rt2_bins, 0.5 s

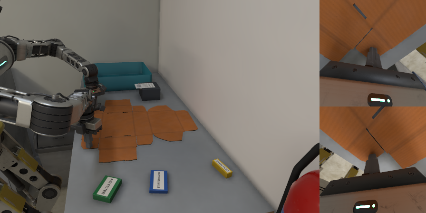R 367 -69 15, 1 1 -100, 83 -55 0, 0. L 390 269 15, 2 1 -100, -89 -45 -2, 0. Base. Camera 439 -878 562, 24 87 -43, 97 -25 3

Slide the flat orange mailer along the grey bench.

0 117 100 129 128 128 143 255 98 101 129 126 128 143 255 128 128 128
